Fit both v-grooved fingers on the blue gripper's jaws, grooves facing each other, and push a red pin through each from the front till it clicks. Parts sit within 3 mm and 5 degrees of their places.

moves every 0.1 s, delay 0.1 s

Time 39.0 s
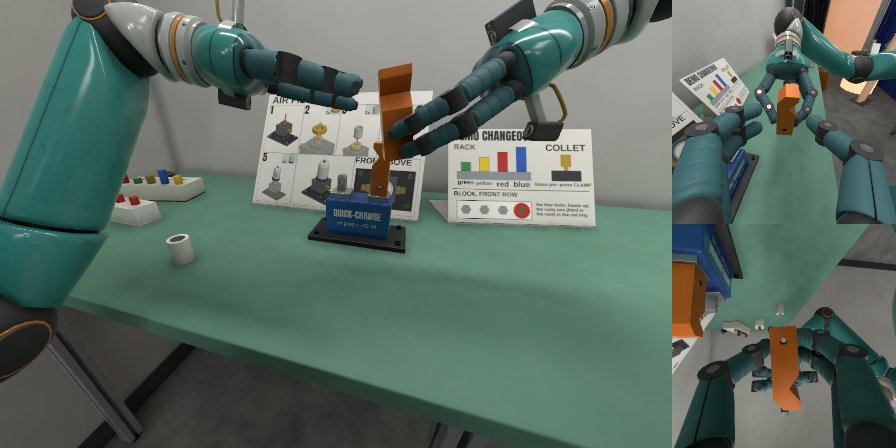C526 R521503314417555508491500400022t500480645i512519646m488519646e583498242 L505490317597521491491500400052t500535645i512467647m488466647e428536280 E530526

hold
Li500499500
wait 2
L505499500501501499500t500495500i500505500m500505500
L510498500502501498500
L514500499i500505500m500505500
L517502498500500499500t500495500i500505500m500505500
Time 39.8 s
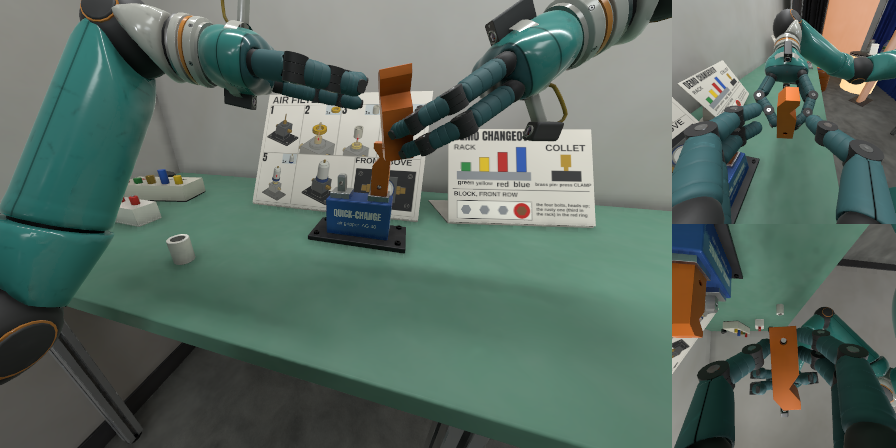C526 R521503314417555508491500400022t500480645i512519646m488519646e583498242 L508489317598519490490502401045t500531645i512470647m488469647e431536280 E530526

L516503499i500505500m500505500
L513503499t500496500i500505500m500505500
L509502499t500496500i500505500m500505500
L506501499t500496500i500505500m500505500
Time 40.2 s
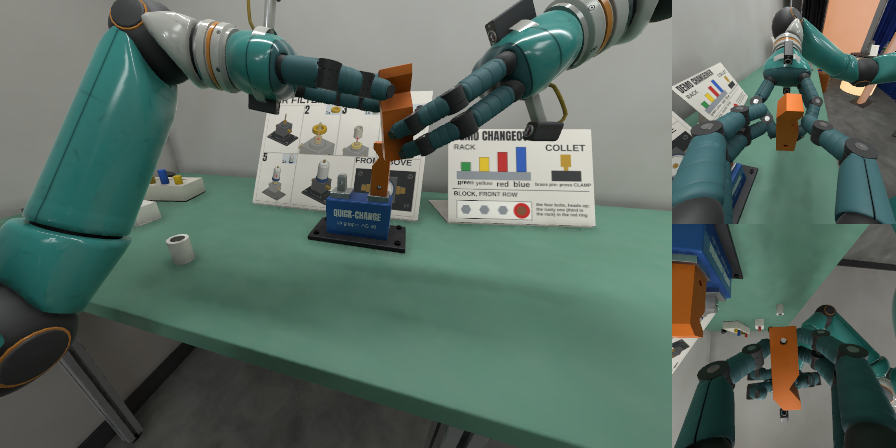C526 R521503314417555508491500400022t500480645i512519646m488519646e583498242 L514491317598519490490502401035t500527645i512475647m488475647e434537280 E530526

L503500500t500496500i500505500m500505500
L502500500t500496500i500505500m500505500
Lt500496500i500505500m500505500
L501501500t500496500i500505500m500505500
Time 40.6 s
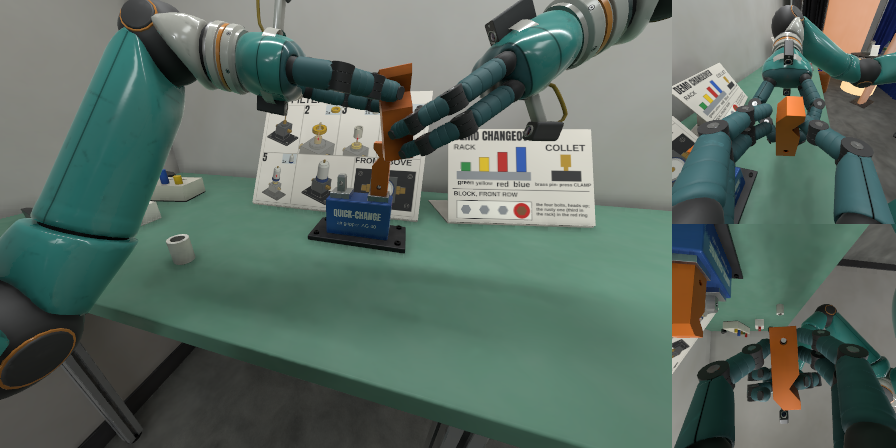C526 R521503314417555508491500400022t500480645i512519646m488519646e583498242 L515491316598519490490502401024t500522645i512481647m488480647e435537280 E530526

L501501500t500496500i500505500m500505500
L501500499t500496500i500505500m500505500
L501500499t500501500i500505500m500505500
L502500499t500495498i500504498m500504498
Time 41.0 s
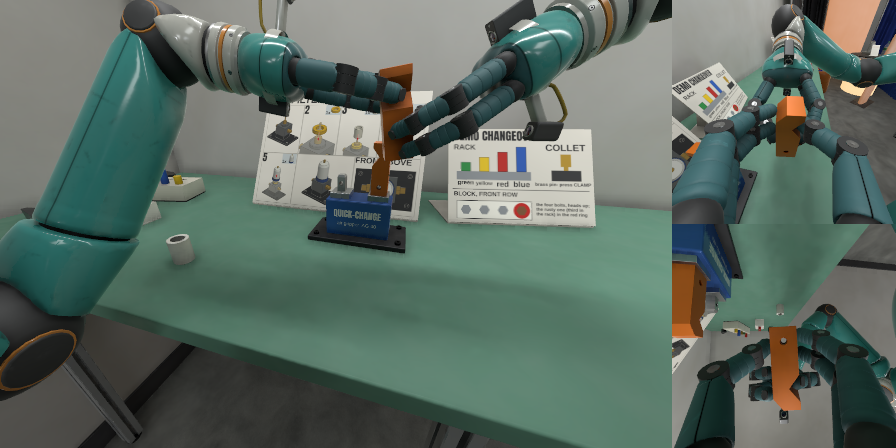C526 R521503314417555508491500400021t500480645i512519646m488519646e583498242 L516491316598519490490502401017t500519646i512485647m488485647e435537279 E530526

Lt500484494i500512495m500512495
Lt500474487i500518491m500518491
Lt500473486i500520490m500520490
L500500500i500521490m500521490
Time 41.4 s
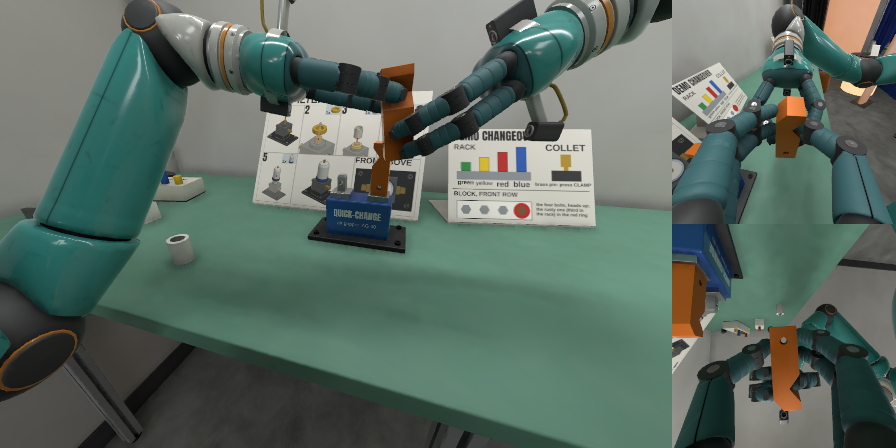C526 R522503314417555508491500400021t500480645i512519646m488519646e583498241 L516491316598519490490502401013t500517645i512486646m488486646e435537279 E530526

Rt500520492i500483494m500483494
Rt500507497i500494498m500494498
Rt500499500i500501500m500501500
R501499500t500498500i500502500m500502500
R502498500t500497500i500503500m500503500
R506496499t500496500i500503500m500504500
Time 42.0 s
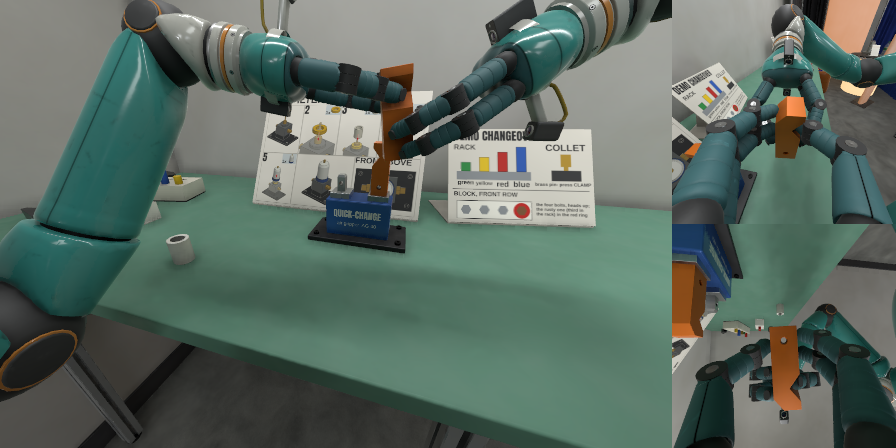C526 R522502314417555508491500400026t500478645i512522647m488522647e583497242 L516491316598519490490502401013t500516644i512487646m488486646e435537279 E530526

R511493498t500493501i500508500m500507500 L500499501
R519488497i500506500 L497496506500498500500
R526483496501499500500 L492492513500495500500e500496506
R530479492501498499500t500498500 L486486524500491501500e498493511
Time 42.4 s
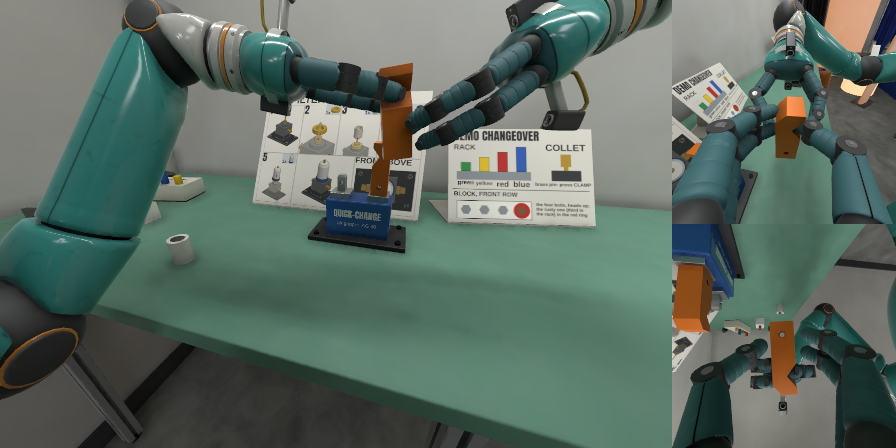C526 R528498313417555508491500400039t500471646i512528647m488528647e587494241 L515490318598519492492502400013t500516644i512486646m488486646e435536281 E530526

R532477487501498499500 L482481533499487501500
R532477484 L481478537499484501500
R529480483500500500500 L482479537498482502500
R521486486499501501500 L484481535498482502500
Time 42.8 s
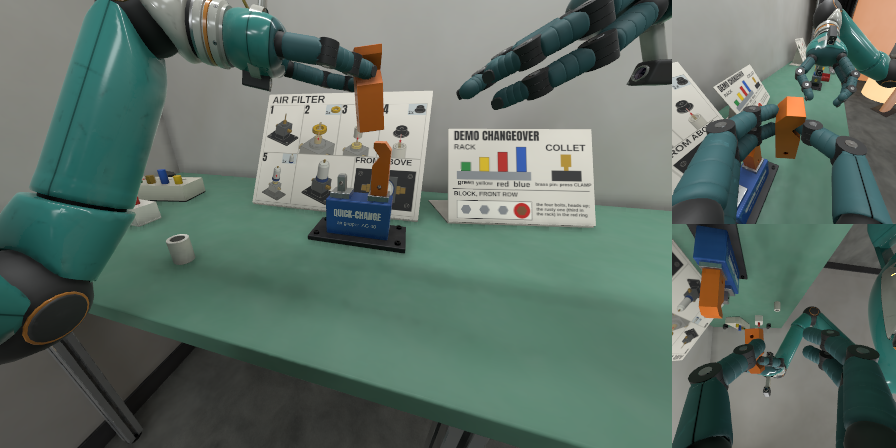C526 R541489308417555507492502400041t500470646i512529647m488529647e594490237 L508482332597521511512500401013t500516644i512486646m488486646e432531288 E530526

R513493491498502501500 L487484532499481502500
R507497496 L491488527499481502500
R503498498 L494490522499481501500
L496494518499481501500
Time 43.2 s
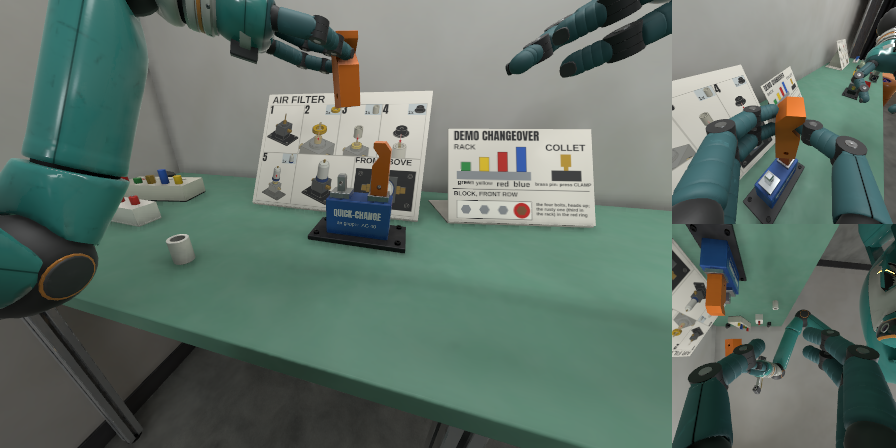C526 R547486304417555508490500400041t500470646i512529647m488529647e596490235 L503476346590524537538499408013t500516644i512486646m488486646e431527292 E530526

L498498514498481502500
L500501510498481502500
L502504507499482502500
L503508504499482502500
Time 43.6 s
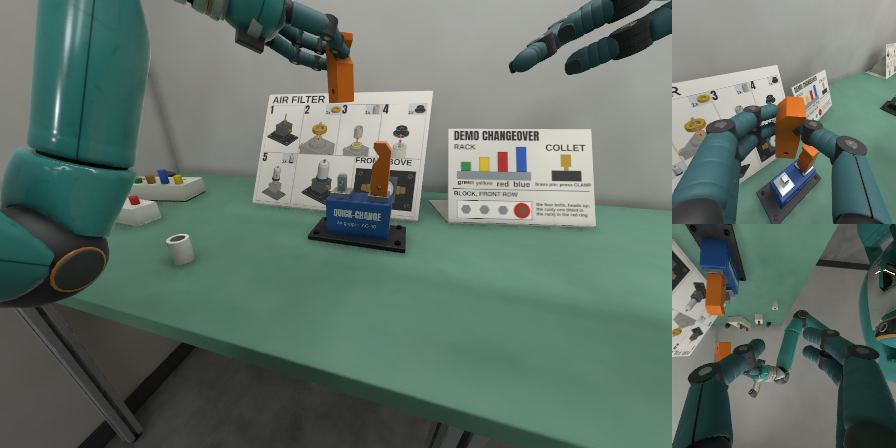C526 R547486304417555508490500400041t500470646i512529647m488529647e596490235 L502476352575527560563498422013t500516644i512486646m488486646e435527293 E530526

L503511501499482502500
L504515498499481501500
L505519496498481501500
L505522493498481502500
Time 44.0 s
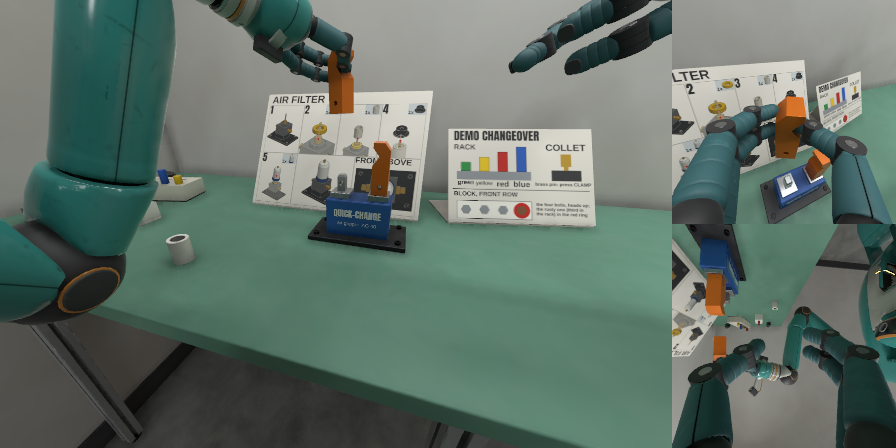C526 R547486304417555508490500400041t500470646i512529647m488529647e596490235 L503481353556530577581498442013t500516644i512486646m488486646e441531289 E530526

L504525492499481502500
L503526491499483502500
L502526491499486501500
L502522494499490501500
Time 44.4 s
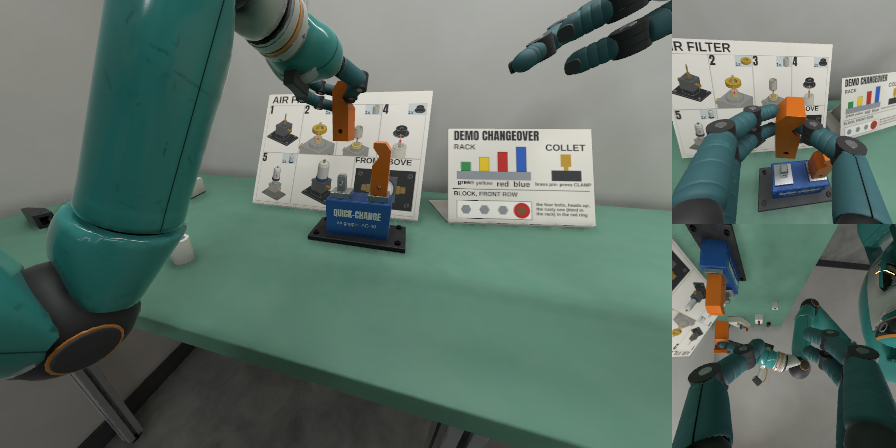C526 R547486304417555508490500400041t500470646i512529647m488529647e596490235 L504492350533533588594499465013t500516644i512486646m488486646e448536280 E530526

L501517497500494501500
L500510499500497500500
L500506499
hold
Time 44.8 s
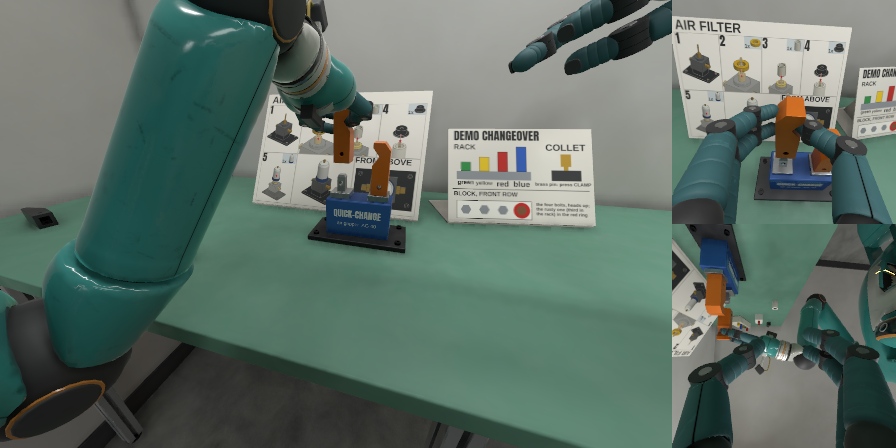C526 R547486304417555508490500400041t500470646i512529647m488529647e596490235 L504499349526534591596500473013t500516644i512486646m488486646e448539276 E530526

L500501500
hold
hold
L500501500
L499503500501500500500
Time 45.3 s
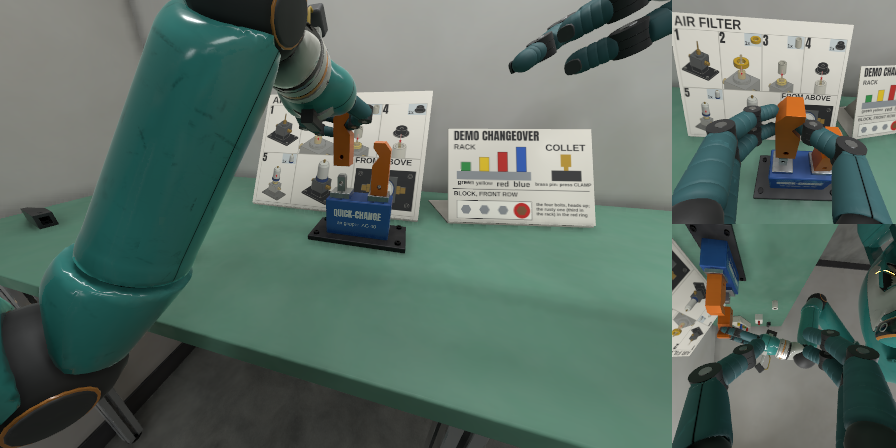C526 R547486304417555508490500400041t500470646i512529647m488529647e596490235 L504500349526534590596500473013t500516644i512486646m488486646e448539275 E530526

L499506499501499500500
L499508499501499500500
L500509499501499500500
L500510499e492503494
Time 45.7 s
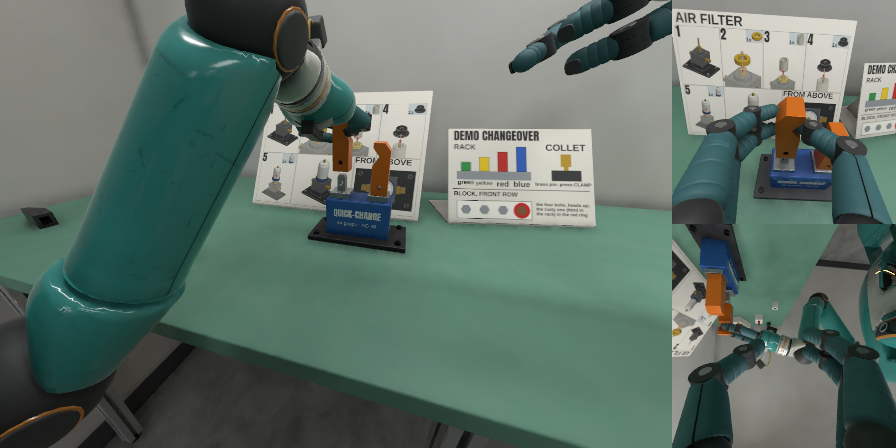C526 R547486304417555508490500400041t500470646i512529647m488529647e596490235 L504503348525532591596500474013t500516644i512486646m488486646e446541273 E530526

L499511500
L499513500
R500501500 L500514500
L500514500
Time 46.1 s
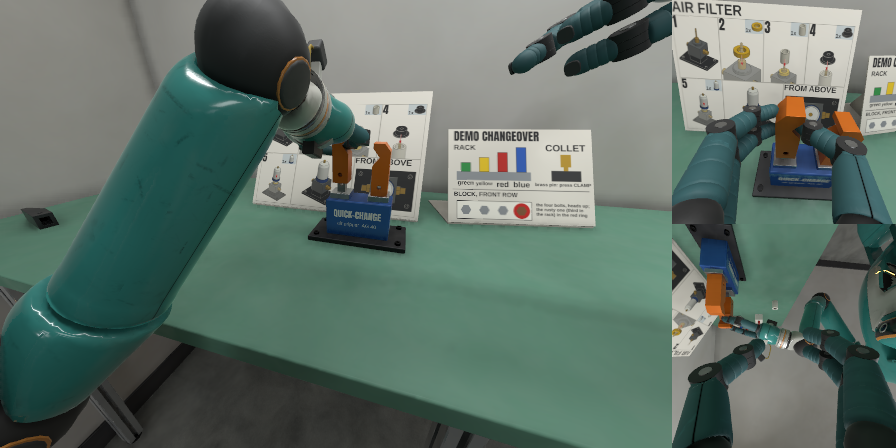C526 R547486304417555508490500400041t500470646i512529647m488529647e596490235 L504508348525532591597500474013t500516644i512486646m488486646e443543269 E530526

L500511499
L500507499
hold
L500502500
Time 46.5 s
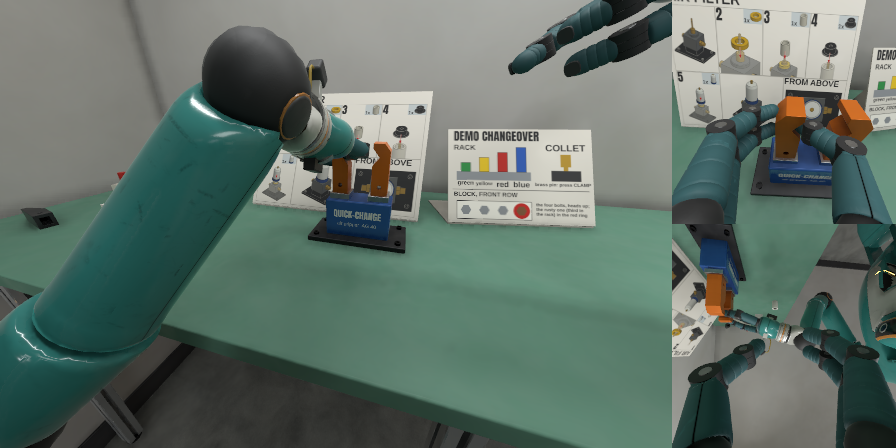C526 R547486304417555508490500400041t500470646i512529647m488529647e596490235 L504511348525532592597500474013t500516644i512486646m488486646e442544267 E530526

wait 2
Lt500481491i500517493m500516493
L500501500t500493498i500506498m500506498
L500500499t500501500i500499500m500499500
L500500498t500502500i500498500m500498500
L499499494t500503500i500497500m500497500
